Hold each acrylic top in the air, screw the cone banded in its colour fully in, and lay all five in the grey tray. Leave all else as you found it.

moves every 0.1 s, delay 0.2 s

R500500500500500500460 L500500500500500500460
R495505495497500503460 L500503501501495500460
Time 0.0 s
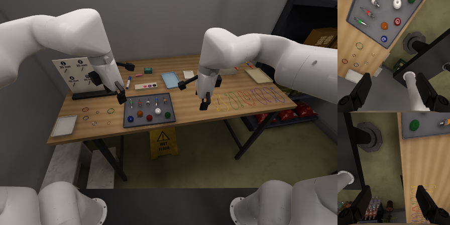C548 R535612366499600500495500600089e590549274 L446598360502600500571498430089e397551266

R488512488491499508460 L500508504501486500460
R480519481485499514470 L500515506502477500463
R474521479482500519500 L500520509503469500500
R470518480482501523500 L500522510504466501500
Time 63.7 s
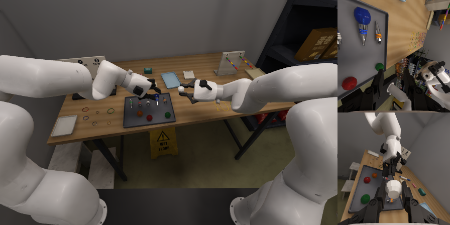C548 R516615390401504517512448584033e573552292 L481628396572568515566427518043e420551290

L479520520506500540500
L478520523505502539500
R500500500 L481520524503505534500
L484518525501507526500
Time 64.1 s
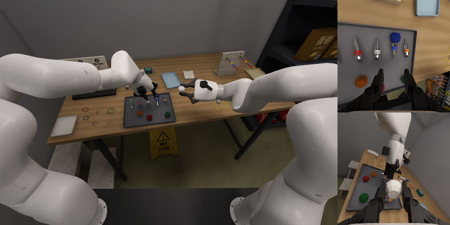C548 R516615391402504517512447584033e573552292 L473635402527593524594469514043e422552290

L489516520499506516500
L494513511499503508500
L499509502500501503500
hold
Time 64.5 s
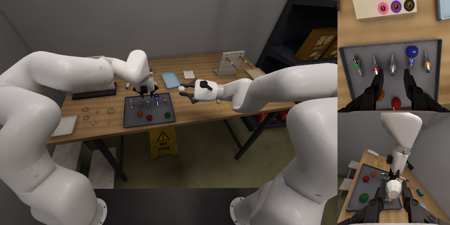C548 R516615390402504517512447584033e573552292 L467642411500597524600498507043e426556301

hold
hold
hold
L499509500500500500491
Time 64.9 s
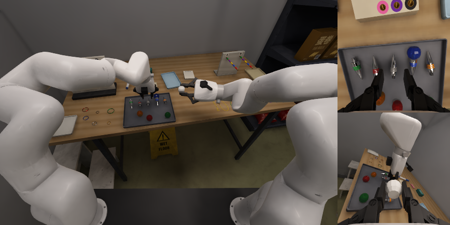C548 R516615391402504517512447584033e573552292 L467643411499597524600500506043e427556302

L498519501
L498527500
L499525501
R500500500501500500500 L500518500
R500500500 L500512500
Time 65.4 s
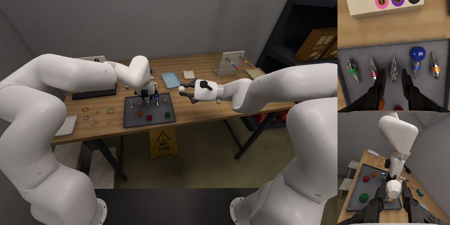C548 R516615391402504517512447584033e573552292 L467648411498597524600500506034e427557304

L499505500
L500502500
hold
hold
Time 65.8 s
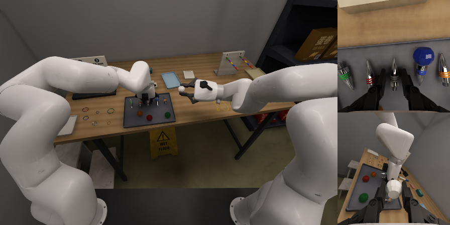C548 R516615391402504517512446583033e573552292 L467654411499597524600500506034e428558306

hold
L500500500500500500466
hold
hold
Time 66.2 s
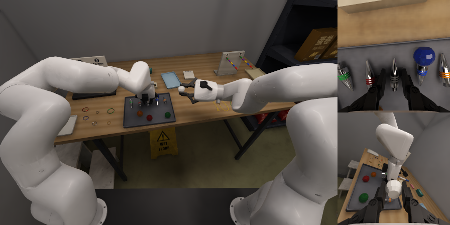C548 R516615390402504517512446583033e573552292 L467655411499597524600500506034e428558306

hold
hold
hold
L500493500
L500482500
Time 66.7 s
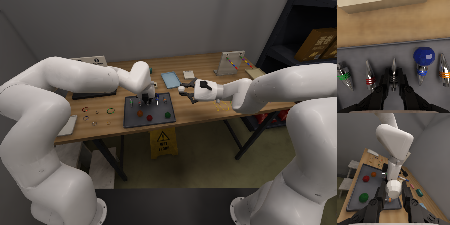C548 R516615390402504517512446583033e573552292 L467655411499597524600500506019e428558306

L502468500501497500500
L504460498502493499500
L509459490505487494500
L513461480510481487500
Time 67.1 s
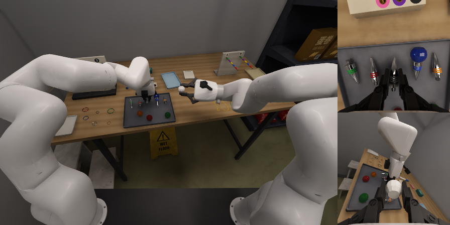C548 R516615390402504517512446583033e573552292 L467647411498597525600500508019e427557304

R496500500 L518466472512474482500
R490500502 L521469471512468481500
R484501503 L522470476508462484500
R481501503 L522472483504457490500
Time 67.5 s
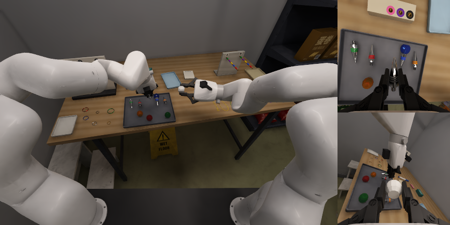C548 R515615391402503517513446583033e573552292 L472632403506592538592480535019e424552291

R482501503 L521472491500453496500
R480501503 L521471497498451502500
R480501503 L518472498499453503500
R482501504 L516477495501461501500
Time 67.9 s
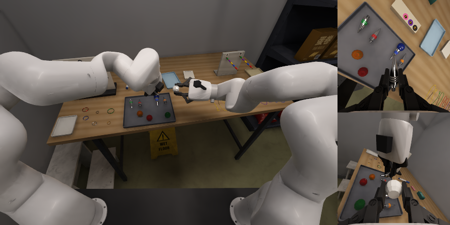C548 R508615392401503517512446583033e571553293 L481622397494590543556467576019e424550284

R485500502 L511484493503474499500
R491501501 L506491496
R497501501 L501499498501496500500
hold
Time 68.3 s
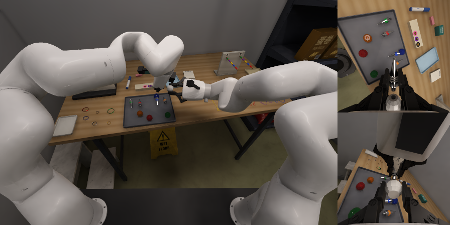C548 R502615393401504517512446583033e568554294 L486614395476590537518466592019e431553292

L500500500500500500500
R500499500
hold
hold
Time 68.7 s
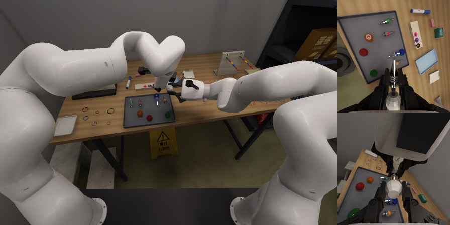C548 R501616393402504517512446583033e568554294 L486613395475589537515466593019e431553292

hold
R497500500
R493500501
R491500501
R493500501
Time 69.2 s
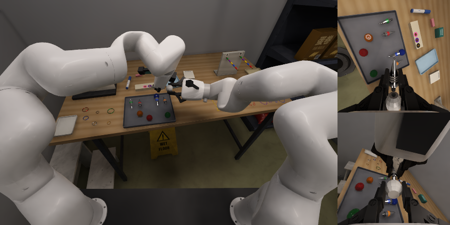C548 R501615393402504517513446583033e568554294 L486613395475589537515466593019e431553292

R496500501
R497500500496500501500
R497500500475501504500
R499500500452502508500
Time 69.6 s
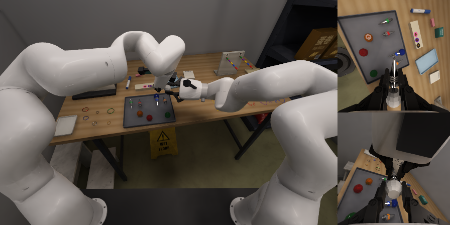C548 R498615394402503517513446583033e567554295 L486613395475589537515466593019e431553292

R499500499438502511500
R499500499435502511500e498500500
R499500499434502511500
R499500500434502511500
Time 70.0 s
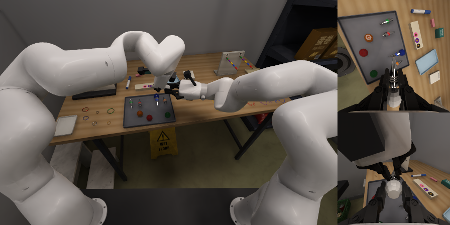C548 R498615394402504517517495598033e567554295 L486613395474589537515466593019e431553292

R499500500435502512500
R499500499435502512500
R499500499434502511500
R499500499434502511500
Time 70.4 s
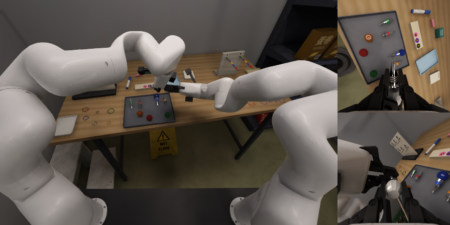C548 R498615394402503517513581557033e567554295 L486614395474589537515466593019e431553292

R499500500435502511500
R499500500434502512500
R500500500433502512500e497501501
R500499500434502512500
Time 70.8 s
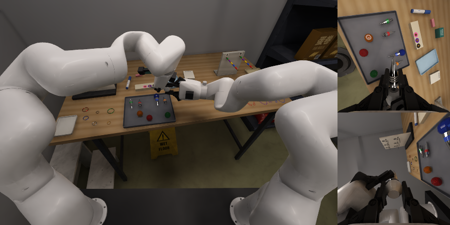C548 R498615393402504518499596473033e568554295 L486614395474589537515466593019e431553292

R499500500434502511500
R499500500434502511500
R499500500434502511500
R500500500434502512500
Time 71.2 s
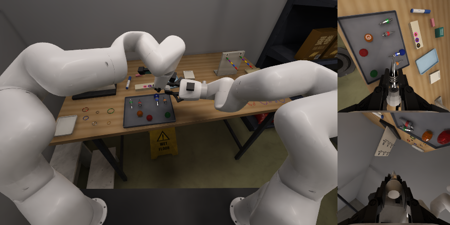C548 R498615393402504517486539409033e568554295 L486614395474589537515466593019e431553292

R500500500434502512500
R501500500434502511500
R501500500434502511500
R502500500434502511500
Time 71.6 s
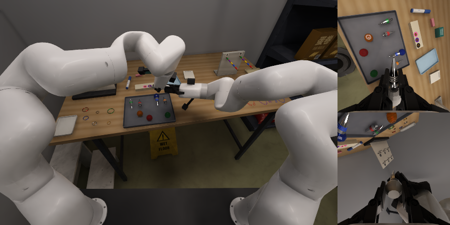C548 R498615394401503517484452414033e569554295 L486613395475589537515466593019e431553292

R502500499433503511500e499500499
R502500499434503511500
R502500499434502511500
R502501500438502511500
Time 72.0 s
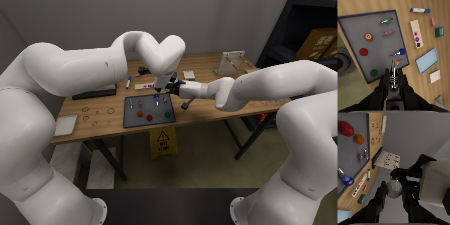C548 R498615393402504517493402483033e569554295 L486613395475590537515466593019e431553292

R502501500458501507500
hold
R502500500496500501500
hold
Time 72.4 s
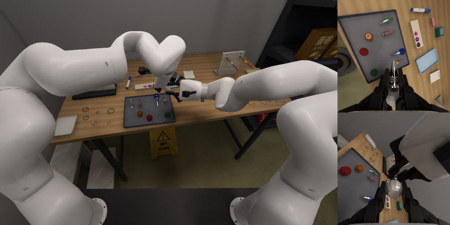C548 R498615393402504517505413549033e569554295 L487613395475590537515466593019e431553292

hold
L498501501500499500511
hold
hold
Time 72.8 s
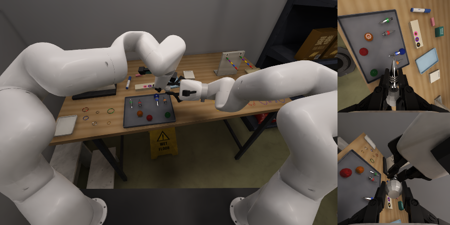C548 R499615393402503517506414551033e569554295 L487613395475590537515466593019e431553292

hold
R499500501514500498500 L500501500496502497500
R497500501537499494500 L499501500490504490500
R496500501556498490500 L498500502484506482500
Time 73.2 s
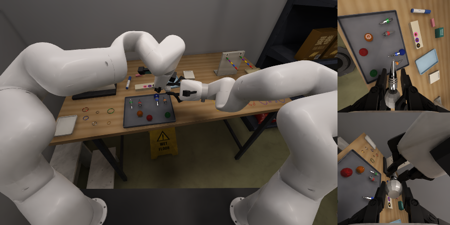C548 R499615393401503517506413550033e569554295 L486613395475590537514466593030e431553292

R498499501565498489500 L498501501481507476500
R500499500566498489500 L500502502481507471500
R500499500565498489500 L500503501481506467500
R499500499566498489500e496500499 L500503502480504463500
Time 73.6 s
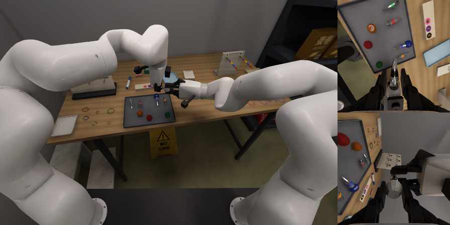C548 R498615394402503517493402479033e569554295 L486614395499598518516482597030e429553293

R500500500566498489500 L499502501479502461500
R500500500566498489500 L500502501476500460500
R501500501565498489500 L500501501472498460500
R500499500566497488500 L501501501467494461500
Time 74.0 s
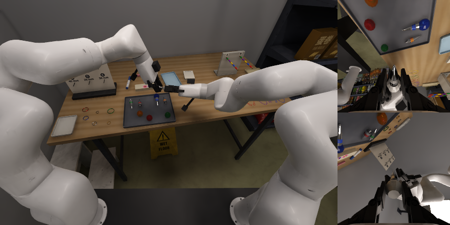C548 R498615393402503517484446418033e568554295 L486615395539592496516498599030e424554298

R499500499565497488500 L500501501461491464500
R500499499566498489500 L501499501455487468500
R500500500566498489500 L500501501450483473500
R500500500566498489500e496501500 L499500500445480479500
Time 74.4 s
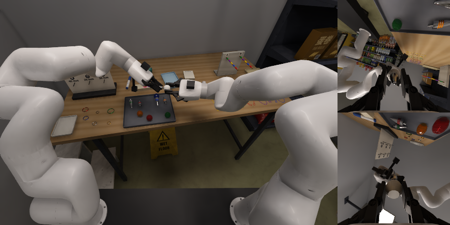C548 R498615393401504517486541410033e568554295 L486615395581549467515536592030e419561311

R500499500566497489500 L500499500441478486500
R500500500566497489500 L500500500438481495500
R501500500566498489500 L500500500437485502500
R501500500566498489500 L500500499436492507500
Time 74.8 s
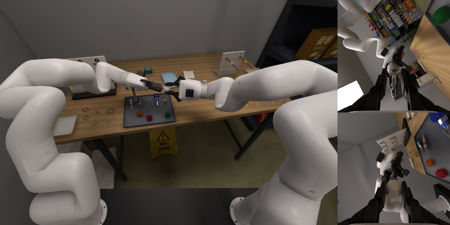C548 R498615393401504517499597474033e568554295 L486615396596505473509587549030e413566319

R500500499566498489500 L499500500436497510500
R500500500566497489500 L499500500449501509500
R500500500566497489500e495501500 L500500500471501505500
R500500501565498489500
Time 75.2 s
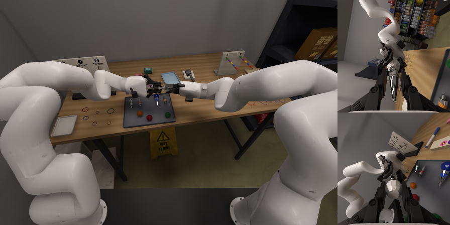C548 R498615393402504517513580559033e568554295 L486615396599497483498595468030e413564315

R499500500566498489500
R500500500566498489500
R500500500565497489500
R500500500553498491500
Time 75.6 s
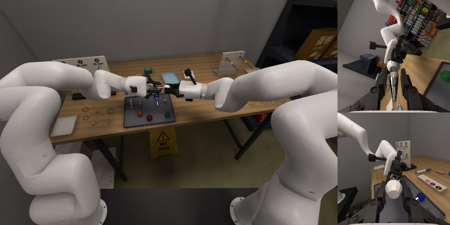C548 R498615393402504517517503598033e567554294 L486615396599497483495588454030e413564315

R500500501530499495500
R500500500
hold
hold
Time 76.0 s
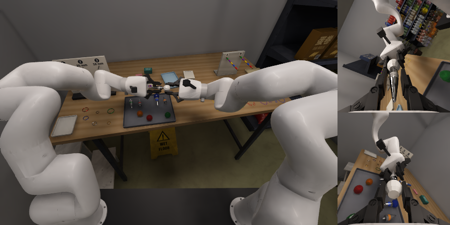C548 R498615394402504517513447584033e566554295 L486615396598497483495589454030e413564315

L500500500500500500470
hold
hold
hold
hold
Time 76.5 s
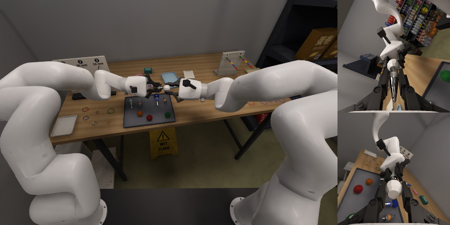C548 R498615394402503517513447584033e567554295 L486615396598497483495589454020e413564315

hold
R500500500487500502500 L500500500513500498500
R500500500464501506500 L500500500536499494500
R500500500445502510500 L501500500556498490500
R500500499436502511500e499500500 L501500500565498489500
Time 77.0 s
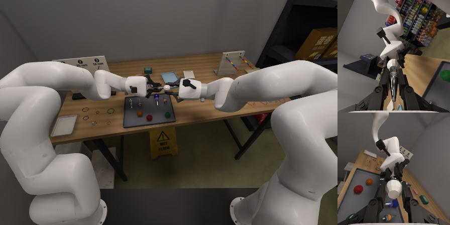C548 R498615394402504517513451586033e567554295 L486615395598497483496591458019e413564315

R500500499435502511500e499500499 L501500500566498489500
R500500499434502511500e499500500 L500499500566498489500
R499500500434502511500 L500500500566497489500
R500500499434502511500 L500499500566497489500
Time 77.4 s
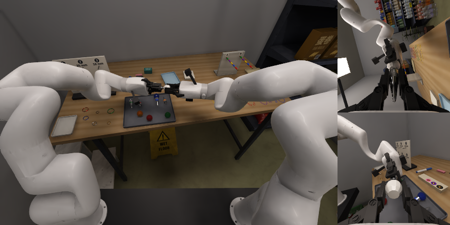C548 R498615393402503517517528595033e567554295 L486616396598497483509593535019e412564316

R500500499434502512500 L500499500566498488500
R500500500434502512500 L500499500566498488500
R500500500434502511500 L500500500566498488500
R500500500434502511500 L500500500567498489500
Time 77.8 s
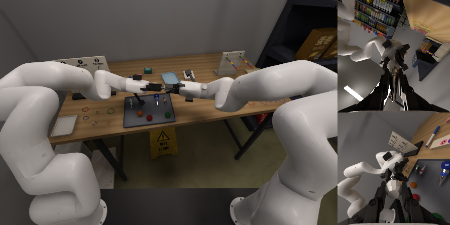C548 R498615393402503517510592538033e567554295 L486615395599497483517530594019e412564315

R501500500434502511500 L501500500566498489500
R500500500434502511500 L500500500565498489500
R500500500434502511500e498500500 L500500500566497488500
R500500500435502511500 L500499500566497488500
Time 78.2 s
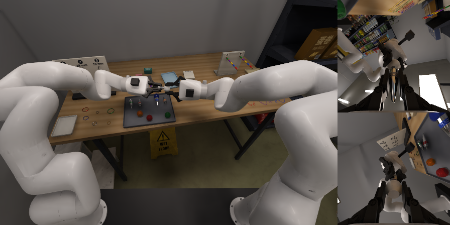C548 R498615393402503517495588453033e568554295 L487615395598497483513445582019e411564316

R500500500434502511500 L500500500566497488500
R500500500434502511500 L500500500565498489500
R500500500434503511500 L500499500566498489500
R500500500434503511500 L501499500566498489500
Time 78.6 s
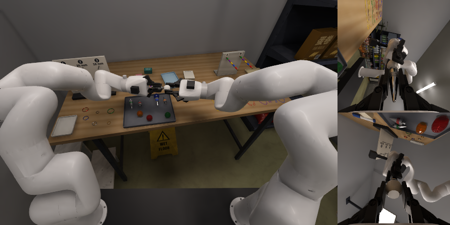C548 R498615393401503517484518403033e568554295 L487616395599497483498400510019e411564315

R500500500434502511500 L501500500566498488500
R500501500434502511500 L500500500566498488500
R500500500435502511500 L500500500565497488500
R500500500435503511500e498500499 L500500500565497489500
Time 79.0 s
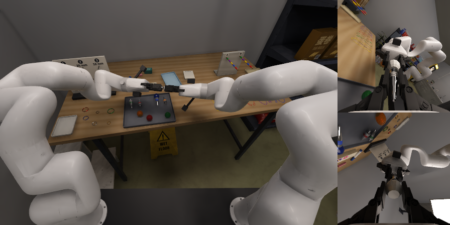C548 R498615393401503517485434426033e569554295 L487615395598497483485431429019e410564316

R500500500434502511500 L501500500566497489500
R500500500433503511500 L500500500567497489500
R500500500447502509500 L500500501553498491500
R500500500471501505500 L500500500529499495500
